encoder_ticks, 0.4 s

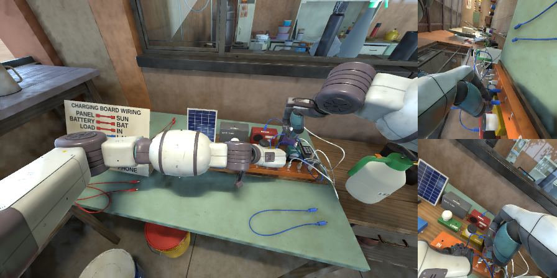R joints 117 60 -84 122 57 -78 65, 701 -217 227, 0 -1 -100, 100 -1 0, 0, tips 24 48 134, 28 64 135, 9 55 80. L joints 97 28 -89 113 18 -38 5, 696 -183 100, 73 -18 -66, 6 98 -19, 0, tips 21 -47 153, 25 -68 155, 9 -55 79. Torso joints 406. Base. Camera 230 12 585, 75 10 -66, 14 -99 0
3377,2730,1096,3439,2700,1162,2788,0,24,48,134,28,64,135,9,55,80,3156,2371,1036,3336,2253,1612,2102,0,21,-47,153,25,-68,155,9,-55,79,406,0,0,2048

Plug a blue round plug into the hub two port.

3377,2730,1096,3439,2700,1162,2788,0,25,52,132,29,60,133,9,55,80,3139,2371,1043,3334,2229,1618,2106,0,22,-56,150,26,-59,152,9,-55,79,406,0,0,2048
